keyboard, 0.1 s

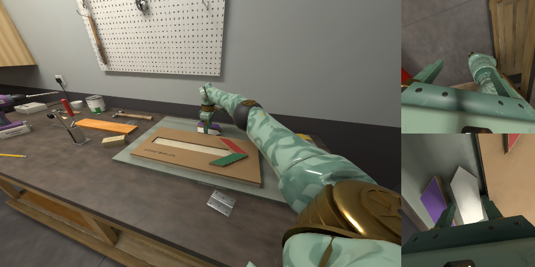R 41 373 651, 2 100 2, -35 3 -94, 62. L -421 202 -105, 0 100 0, 73 0 68, 110. Base. Head -43 31. Camera 416, 0 52 85, 100 0 0

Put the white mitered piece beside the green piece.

R> f1
